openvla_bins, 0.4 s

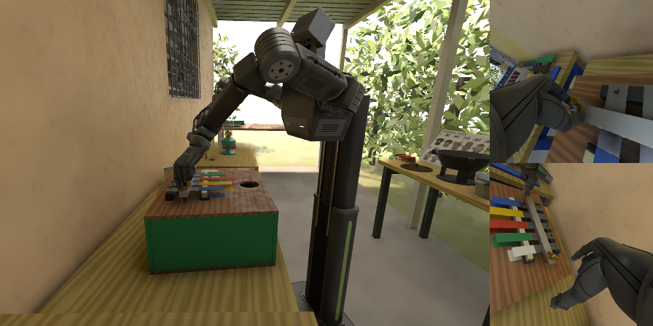R -149 -157 1043, -2 97 25, -73 16 -66, 48, tips 13 -2 105, 12 81 106, 6 36 62, -8 34 55, -18 33 50. L -179 64 711, -1 97 25, 55 -20 81, 5, tips 21 -28 103, 13 -55 104, 5 -37 57, -8 -34 52, -17 -33 46. Base. Camera 1318, 2 -97 -25

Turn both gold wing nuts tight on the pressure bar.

128 128 127 128 128 128 151 128 128 128 128 128 128 128 128 128 128 128 128 128 128 128 128 128 126 126 158 136 0 128 129 129 127 126 129 128 128 125 128 128 126 128 128 126 128 128 128
